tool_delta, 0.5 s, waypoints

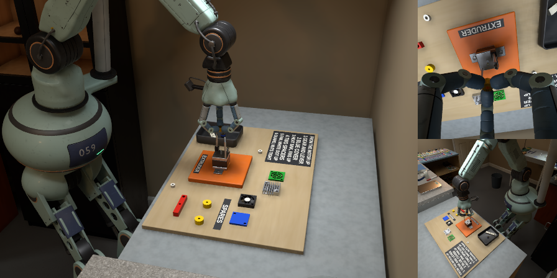R 14 578 1060, 0 100 0, 86 0 51, 9, tips 0 -12 132, 11 7 131, -10 6 132. Base. Camera 717, -1 49 87, 100 3 0

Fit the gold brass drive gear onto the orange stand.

R501501521501500499499t500518486i477486477m524486476 B500500500
